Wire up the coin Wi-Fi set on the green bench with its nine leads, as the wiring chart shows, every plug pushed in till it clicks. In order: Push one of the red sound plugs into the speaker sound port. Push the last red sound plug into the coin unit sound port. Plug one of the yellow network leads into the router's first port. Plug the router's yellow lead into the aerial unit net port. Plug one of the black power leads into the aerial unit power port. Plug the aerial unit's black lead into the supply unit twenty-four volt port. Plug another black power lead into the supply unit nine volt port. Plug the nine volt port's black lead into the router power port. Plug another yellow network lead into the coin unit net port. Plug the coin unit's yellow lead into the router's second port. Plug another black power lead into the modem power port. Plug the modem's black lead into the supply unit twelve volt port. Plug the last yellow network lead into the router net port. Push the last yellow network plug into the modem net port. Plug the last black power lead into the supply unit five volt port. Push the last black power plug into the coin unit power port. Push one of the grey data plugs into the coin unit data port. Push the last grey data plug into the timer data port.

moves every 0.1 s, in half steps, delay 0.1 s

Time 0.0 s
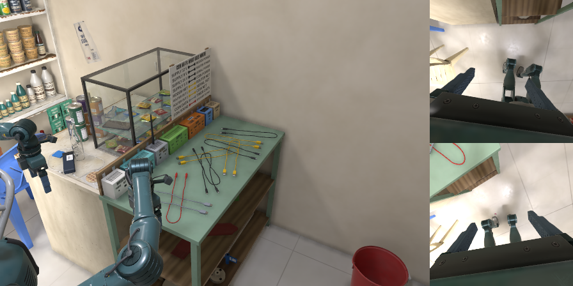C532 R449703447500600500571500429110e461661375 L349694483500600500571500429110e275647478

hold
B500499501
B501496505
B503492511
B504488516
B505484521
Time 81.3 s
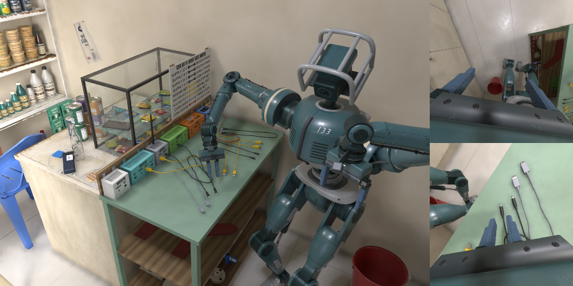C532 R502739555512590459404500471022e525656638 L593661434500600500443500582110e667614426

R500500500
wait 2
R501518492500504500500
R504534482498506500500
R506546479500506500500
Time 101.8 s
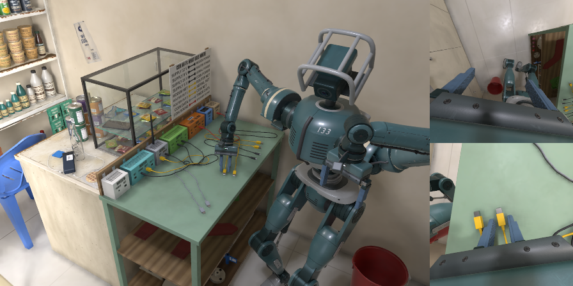C532 R516754587493591459401499515026e543643646 L593661434500600500443500582110e667614426

hold
R502504500
hold
hold
R500476504
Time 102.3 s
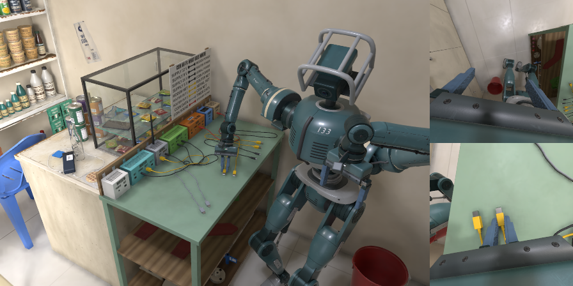C532 R515754587493591458401499515014e543643646 L593661434500600500443500582110e667614426

R495448512500506498500
R483428536500526500500
R473426559500546500500
R466442577500560500500
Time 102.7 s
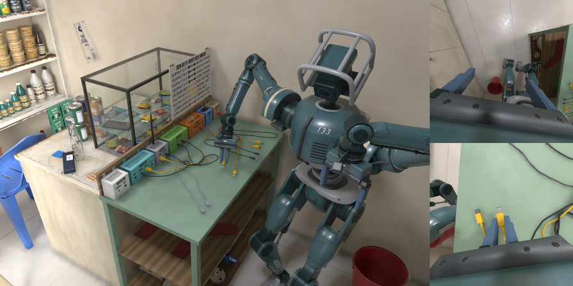C532 R512741594486591461406499533014e557633647 L593661434500600500443500582110e667614426

R461462586500570500500
R459480588500574500500
R461488588500574500500
R465494587500572502500
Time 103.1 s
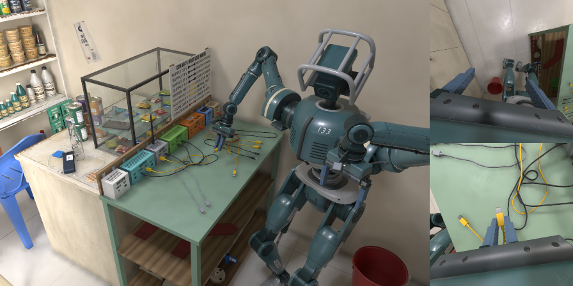C532 R505735610470591471430500572014e564627646 L593661434500600500443500582110e667614426

R467498585500574502500
R467502587502574500500
R467504587502574500500
R467506587500572500500
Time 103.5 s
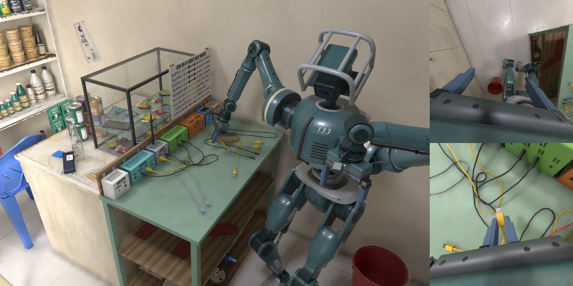C532 R497735632458590494485499599014e548615635 L592661434500600500443500582110e667614426

R466508593500572500500
R460514600502572500500
R456524600502568500500
R453536584502550500500
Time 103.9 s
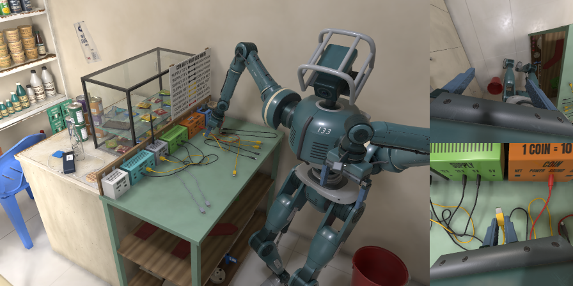C532 R489738652460590516537500593014e534618630 L593661434500600500443500582110e667614426

R452544566502532500500
R458536544500514500500
R464522529
R477508514
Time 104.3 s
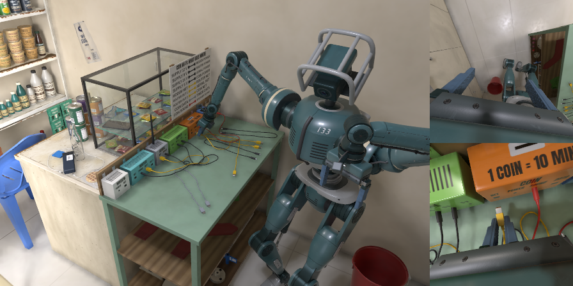C532 R479745663463590522550500587014e528629632 L592661434500600500443500582110e667614426

R488504505
hold
hold
hold
R498500502
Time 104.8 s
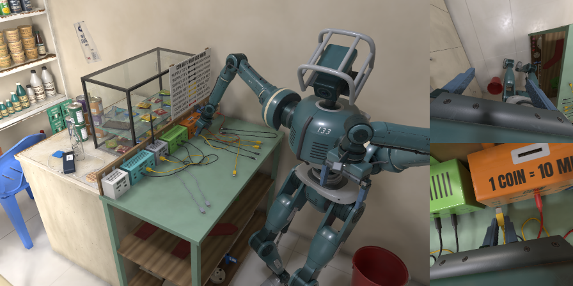C532 R478746664463590522550500587014e528630633 L593661434500600500443500582110e667614426

R496500502
R492502505
R490500505
R490500505
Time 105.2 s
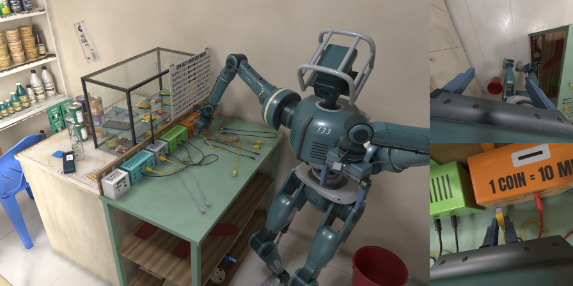C532 R477746665463590522550500587014e528631633 L593661434500600500443500582110e667614426

R490500505
R490500505
R487496507502500502500
R485496509502500504500
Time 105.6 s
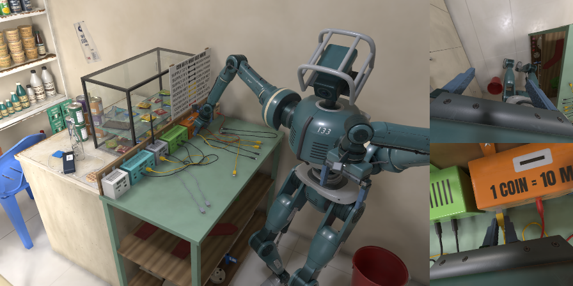C532 R475746665463591521550500587014e528632633 L593661434500600500443500582110e667614426

R483496510
R483494510503500506500
R479492512504500506500
R477492514
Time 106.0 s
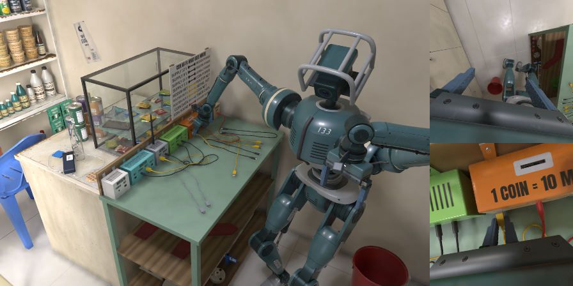C532 R474746666463590521550500587014e528633634 L593661434500600500443500582110e667614426

hold
R485492509
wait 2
R492496505502500504500
R500498502502500500513
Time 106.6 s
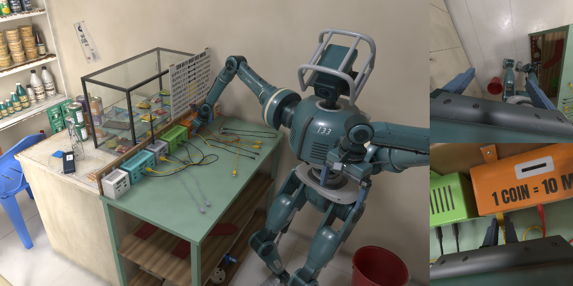C532 R473746666463590522550499587014e527633634 L593661434500600500443500582110e667614426

hold
hold
hold
R504498498
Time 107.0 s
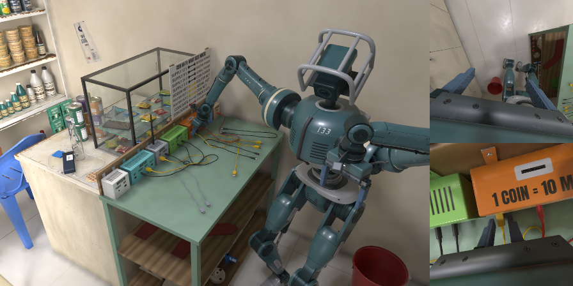C532 R473746667463590523550498587027e527633633 L593661434500600500443500582110e667614426

R515480485
R531460469500498500500
R549454442500480500500
R561462418498460500500
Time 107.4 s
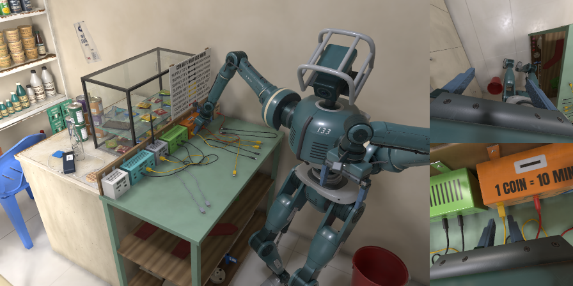C532 R479739660462590521544498590027e529623630 L592661434500600500443500582110e667614426

R564474406498442500500
R564482402498428500500
R558490409498426500500
R551496421498430500500
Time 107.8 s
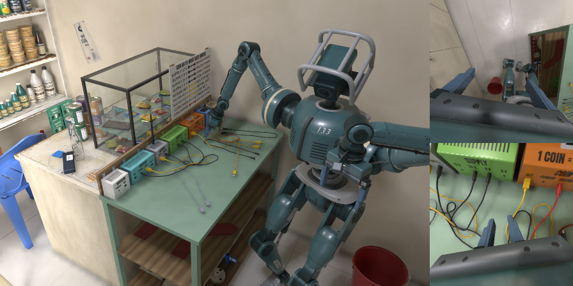C532 R491735642457590503505499600027e541616633 L593661434501600500443500582110e667614426

R550500425500430498500e615540558
R550500423500428498500e613554551
R553500419500426498500e600560542
R555502419498424500500e579556529
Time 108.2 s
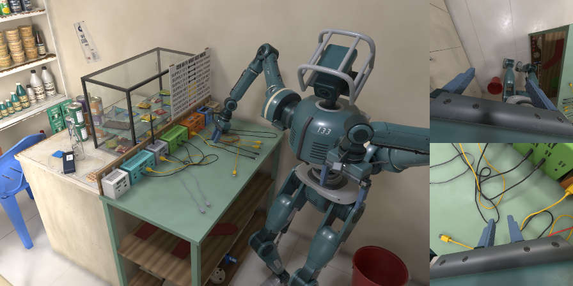C532 R503735626462591482454499589027e565623644 L593661434500600500443500582110e667615426

R559504419498422500500e550544518
R563504414500424498500e527532512
R569506410500426498500e505520508
R573512409500430500500e480510504
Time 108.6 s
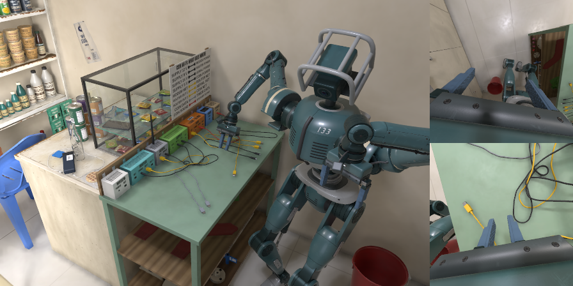C532 R518736605481591463410499545027e576633648 L593661434500600500443500582110e667614426

R563516418498444500500e462502503
R549518436498466498500e452500500
R533516459500484498500e462500499
R516508481
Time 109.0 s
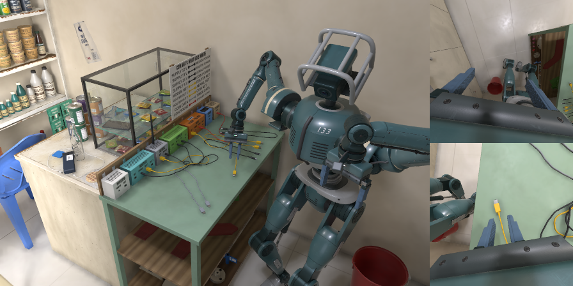C532 R528740591493591459401500517027e568634649 L592661434500600500443500582110e667614426

R503502494
R500500498500500500500
R500500500
hold
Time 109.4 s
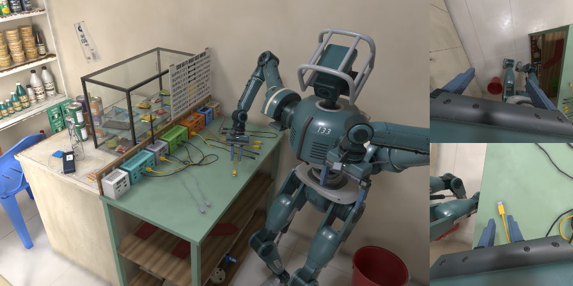C532 R529740590493591459401499516027e567634649 L593661434500600500443500582110e667614426

hold
R497510494
R494526480
R494538474498502500500
R496546474
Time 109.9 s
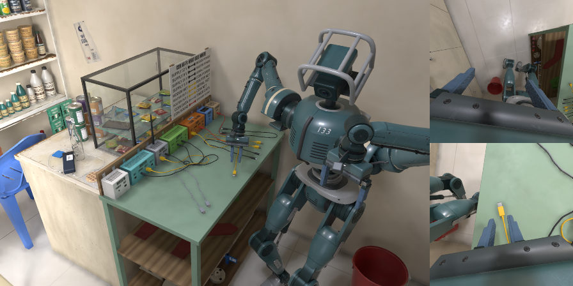C532 R528743587493591459401499516027e560637649 L593661434500600500443500582110e667614426

R496544480
R497538488
R498532496
R500524498500500500473
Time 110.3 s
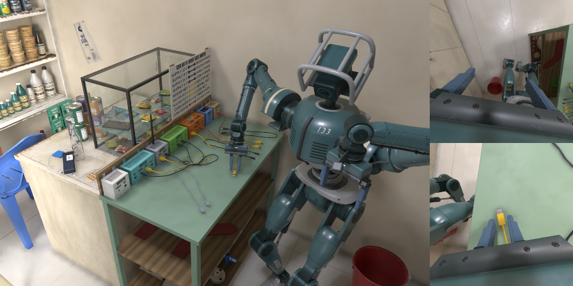C532 R528753584492591458401500517027e553646650 L593661434500600500443500582110e667614426

R500514500
R500504500
hold
hold
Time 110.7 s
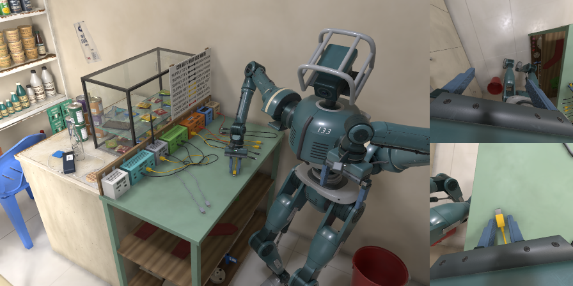C532 R528755584492591458401499517027e552647650 L593661434500600500443500582110e667614426

hold
hold
hold
hold
hold
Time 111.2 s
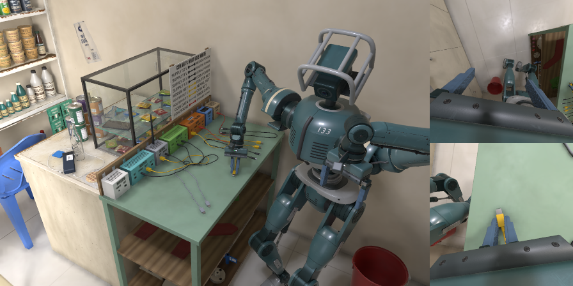C532 R527755584492591458401499517014e552647650 L593661434500600500443500582110e667614426

R496476498500502500500
R484448497500506500500e528466500
R455430496500522500500e540470503
R427430492500542500500
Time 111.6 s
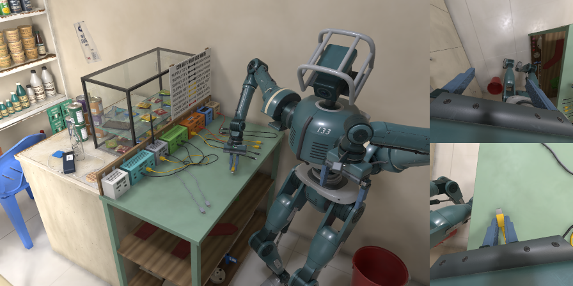C532 R523745583489591459403499524014e557642650 L593661434500600500443500582110e667614426

R401442490500558500500
R387462492500568500500
R383478492500574500500
R389486493500576502500e445554495
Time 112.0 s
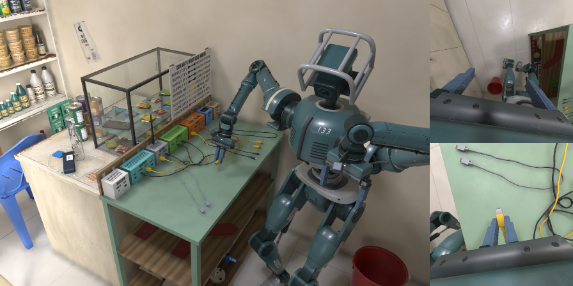C532 R501736581473591468425500566014e555648650 L593661434500600500443500582110e667614426

R395492495500578502500e433550486
R397496497500576502500e422542477
R397500497500576502500
R401504496500576500500
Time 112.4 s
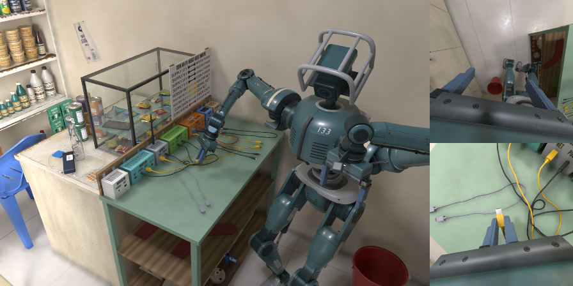C532 R478735581460591488472500596014e538658646 L593661434500600500443500582110e667615426

R397506497498576500500
R395508497500574502500
R390514499500572502500
R386524502500566500500
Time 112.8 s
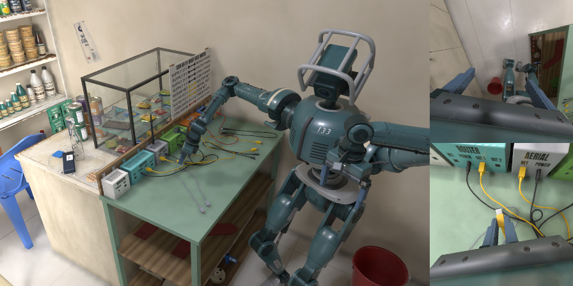C532 R455737580459591511526500596014e518662632 L593661434500600500443500582110e667614426

R400538509500548500500
R419546515500530502500e453514440
R441538519
R457522518
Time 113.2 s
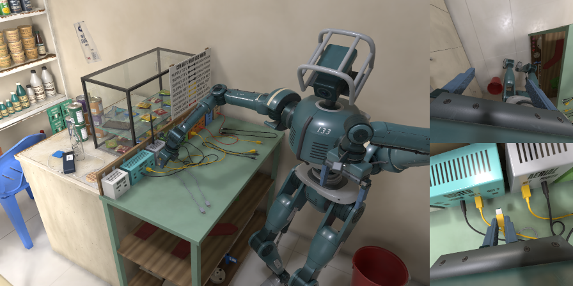C532 R437745583463590521550500587014e507666619 L592661434500600500443500582110e667614426

R477514514500500500500
R489506507
hold
hold
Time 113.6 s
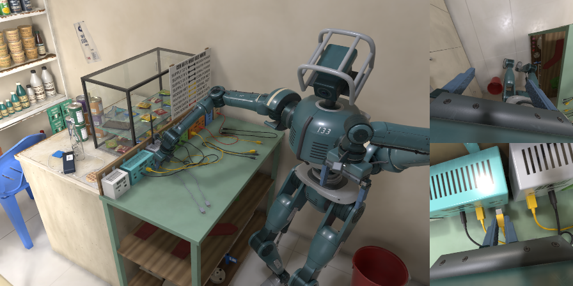C532 R434746585463590521550501587014e507667618 L593661434500600500443500582110e667614426

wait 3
R498500502
R494502504
R490502505
R488500505
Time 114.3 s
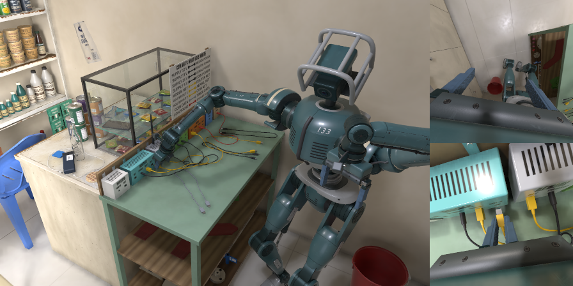C532 R433746585463590521550500587014e507667617 L593661434500600500443500582110e667614426

R490500505
R491500507
R491500507
R488498505
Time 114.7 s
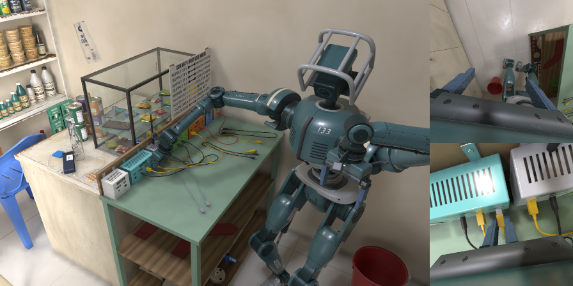C532 R431747587463591521550500587014e506667617 L593661434500600500443500582110e667614426

R487496507
R485496509502500504500
R485496509
R481494510503500506500
